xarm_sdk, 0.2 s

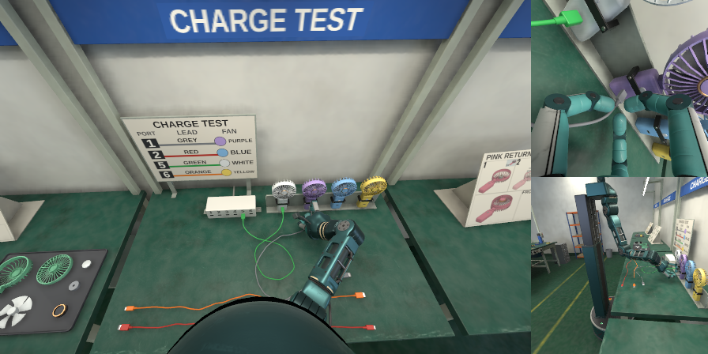R 565 -216 45, 85 -4 -53, 24 -86 46, 16, tips 0 -17 136, 14 8 136, -14 8 136. Base. Head -3 48. Camera 109 -5 770, 67 -4 -74, -6 -100 0
arm.set_servo_cartesian([565.4, -216.4, 45.2, 139.2, -45.6, 47.5])
arm.set_gripper_position(91)
arm.move_thumb(0.0, -16.6, 136.3)
arm.move_index(13.6, 7.8, 136.3)
arm.move_middle(-14.1, 8.1, 136.0)
base.move(0.0, 0.0, 0.0)
head.move(-3.3, 47.8)

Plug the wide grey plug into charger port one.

arm.set_servo_cartesian([552.3, -216.7, 53.1, 139.4, -45.5, 47.4])
arm.set_gripper_position(90)
arm.move_thumb(0.0, -16.4, 136.3)
arm.move_index(13.6, 8.2, 136.3)
arm.move_middle(-14.0, 8.3, 135.7)
base.move(0.1, 0.0, 0.0)
